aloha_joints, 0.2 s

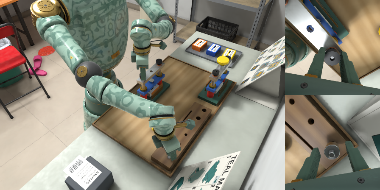R joints 74 18 -51 32 91 -98 -24, 654 -277 84, 9 15 -98, 86 -50 0, 50. L joints 65 -6 -64 92 125 -158 -171, 388 -78 173, 0 0 -100, 60 -80 0, 28. Torso joints 356. Base. Camera 870 -676 822, -45 54 -71, 79 61 -4
[1.133, -0.108, -1.110, 1.605, 2.181, -2.764, -2.993, 0.26, 1.297, 0.321, -0.897, 0.554, 1.583, -1.704, -0.417, 0.45, 0.356, 0.000, 0.000, 0.000]

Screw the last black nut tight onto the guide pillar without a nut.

[1.186, -0.081, -1.168, 1.606, 2.126, -2.615, -2.710, 0.40, 1.297, 0.321, -0.897, 0.554, 1.583, -1.704, -0.417, 0.45, 0.356, 0.000, 0.000, 0.000]
